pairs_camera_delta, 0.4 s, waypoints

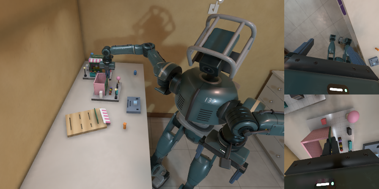R -267 -141 1369, -8 80 59, 100 6 5, 4. L 236 234 573, -8 79 60, -73 -46 51, 110. Base. Camera 1624, 7 -79 -60

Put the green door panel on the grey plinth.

R: position x=+0 y=+6 z=+4 rotation rx=+0.1 ry=+0.0 rz=+0.0 grip=-4 | L: position x=+0 y=+0 z=+0 | base forward=+0 left=+0 turn_left=+0.0
